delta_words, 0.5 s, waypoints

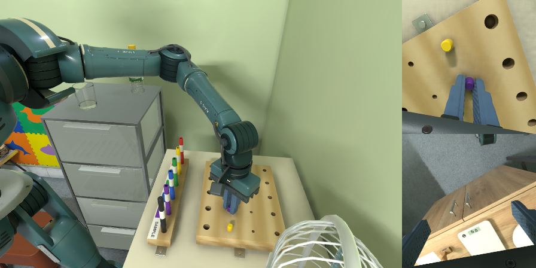R -314 171 -75, 0 100 0, 38 0 92, 110. L 82 468 390, 0 100 0, -70 0 72, 12. Base. Camera 483, 1 54 84, 100 -2 0

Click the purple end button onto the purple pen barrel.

L left 16 up 40 near 1 close 12 B500500500
